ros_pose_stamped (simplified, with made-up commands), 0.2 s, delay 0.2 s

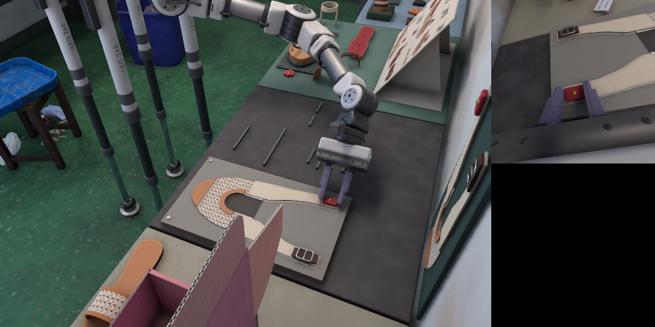R 871 -204 814, 18 -78 -60, -98 -22 0, 31. Base. Camera 1099 -760 1485, -46 55 -69, 80 60 -5
pose: {position: {x: 0.8707, y: -0.2035, z: 0.8136}, orientation: {x: 0.697, y: -0.558, z: 0.351, w: 0.282}}
gripper: {position: 0.0308}
base: {forward: 0.0000, left: 0.0000, turn_left: 0.000}

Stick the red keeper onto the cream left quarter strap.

pose: {position: {x: 0.8700, y: -0.2043, z: 0.8087}, orientation: {x: 0.699, y: -0.560, z: 0.348, w: 0.277}}
gripper: {position: 0.0448}
base: {forward: 0.0002, left: 0.0001, turn_left: 0.000}
